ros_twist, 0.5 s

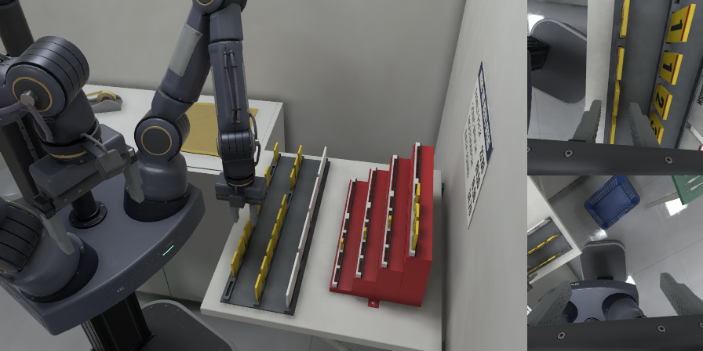R 377 -147 476, 0 0 -100, 0 -100 0, 110. L 267 233 87, 0 0 -100, 90 43 0, 34. Base. Camera 886 -371 978, -50 56 -66, 77 63 -6

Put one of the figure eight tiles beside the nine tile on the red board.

right_twist: {linear: {x: 0.000, y: 0.000, z: 0.000}, angular: {x: 0.00, y: 0.00, z: 0.00}}
right_gripper: {position: 0.110}
left_twist: {linear: {x: 0.005, y: 0.001, z: -0.070}, angular: {x: 0.00, y: 0.00, z: 0.00}}
left_gripper: {position: 0.034}
cmd_vel: {linear: {x: 0.000, y: 0.000}, angular: {z: 0.000}}
